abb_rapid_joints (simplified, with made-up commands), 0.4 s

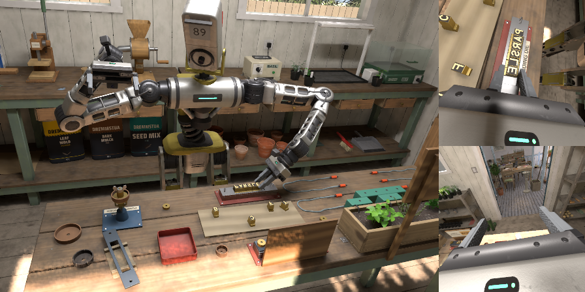R joints 34 71 32 138 -108 90 32, 367 -346 1296, 98 2 -21, 4 -100 8, 110. L joints 91 77 -122 122 -61 38 -71, 316 183 874, 0 -69 -73, -100 0 0, 30. Torso joints 411. Base. Camera 1263 -335 1616, -83 29 -48, 28 96 9
T_ROB_R: MoveAbsJ [34.1,71.4,31.5,138.4,-108.1,90.2,31.9], v10, fine, tool0;
T_ROB_R: g_MoveTo 110.0;
T_ROB_L: MoveAbsJ [91.4,77.0,-122.0,122.4,-61.2,38.3,-71.4], v10, fine, tool0;
T_ROB_L: g_MoveTo 30.2;
Set_torso [411.0];
Set_base [0.0,0.0,0.0];

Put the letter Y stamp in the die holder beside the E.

T_ROB_R: MoveAbsJ [34.1,71.5,31.5,138.4,-108.1,90.1,31.9], v10, fine, tool0;
T_ROB_L: MoveAbsJ [97.3,80.8,-116.3,118.7,-60.2,44.3,-60.8], v300, fine, tool0;
Set_base [-0.1,0.0,0.0];
